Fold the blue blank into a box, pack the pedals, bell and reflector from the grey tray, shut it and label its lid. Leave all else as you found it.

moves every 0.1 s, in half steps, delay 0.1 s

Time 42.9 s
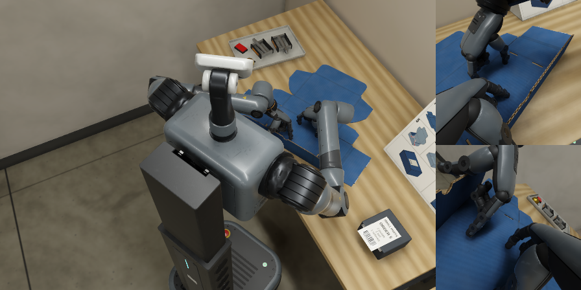C558 R572852490500600500440500580047t517504623i527590624m506544575r487540567e569801388 L538848479482590459414466461077t514519618i529395624m506456575r487460566e435788491

hold
Rt504508501 Lt501499500
L503510504t501499500
L503516504
L501520503t501498501
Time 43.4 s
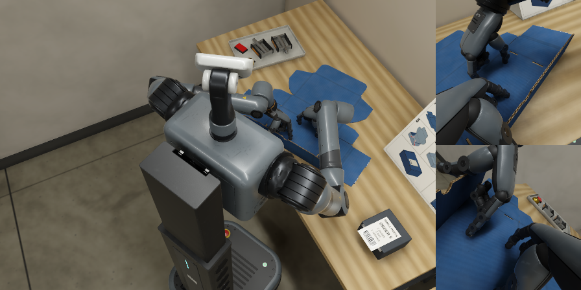C558 R572852490501600500440500580047t517504623i527589624m506544575r487540567e569801388 L538848479482590459415465461077t515519618i529395624m506456575r487460566e435788491

Rt504509501 L501524503
R499530497 L499526502
L499528502
Li500498499
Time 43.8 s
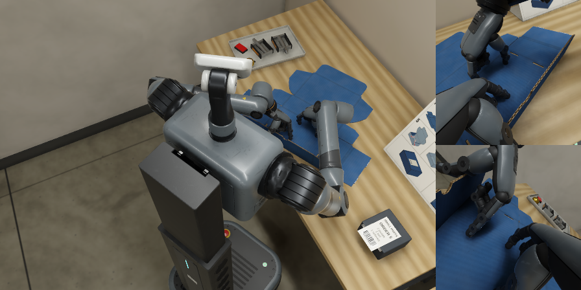C558 R572852490501600500440500580047t517504623i527589624m506544575r487540567e569801388 L538848479484590460414467461077t517520617i529396624m506456575r487460566e435788491

L499530502i500497499
Ri500499501 Lt498496502
Li501495499
Lt497496502
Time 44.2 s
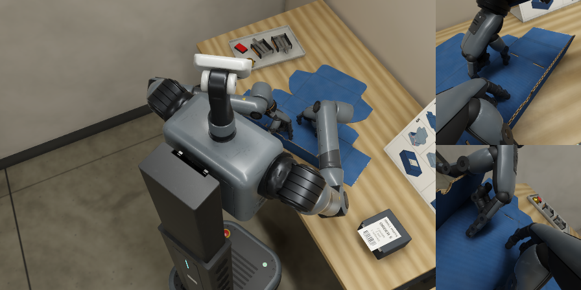C558 R572852490501600500440500580047t517504623i527589624m506544575r487540567e569801388 L538849479485591460414468461077t518521617i529398625m506456575r487460566e435788491

Ri500499500 Lt497496501i501494498
R504500505499500502500 Li501493497
R504474502 Lt497496501
R503442499t502502500 Li501492497
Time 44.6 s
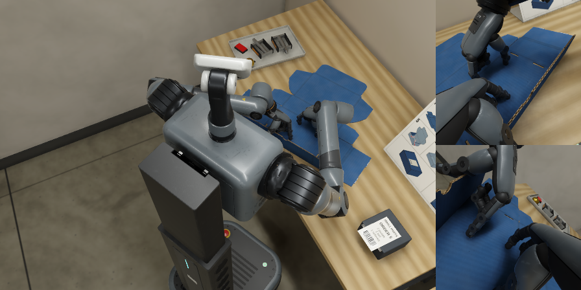C558 R572851490501600500440501580042t518508624i527589624m506544575r487540567e570801388 L538849479485591460414468460078t517522617i529398625m506456575r487460566e435788491

R504422488505502503500t498494499 L495528502497500505500t497494502
R508410486509504505500t497492499i500501500 Li501490496
R516416479514508508500 Lt497495502i501490496
R518430471521512511500 Lt496495502
